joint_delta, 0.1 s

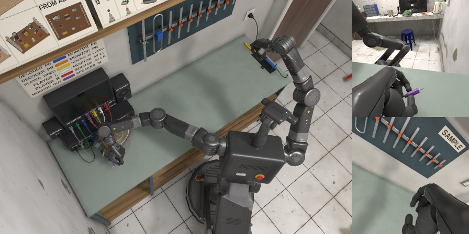R joints 149 -1 -71 45 -83 99 -155, 500 59 529, 0 0 -100, 87 50 0, 8, tips 18 31 106, 18 64 108, 7 43 74, -10 40 66, -22 39 60. L joints 90 63 97 52 -127 -100 144, -37 743 78, -48 15 -87, 29 96 0, 1, tips 18 -35 106, 19 -57 108, 7 -45 64, -10 -41 57, -22 -41 52. Torso joints 135. Base. Camera -452 435 1604, 45 -1 -89, 11 -99 6

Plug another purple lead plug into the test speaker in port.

R497501500504500499502501t500500500i500500500m500500500r500500500l500500500 L551383393686496576319499t501495498i500504498m500500500r500500500l500500500 T501 B500500500
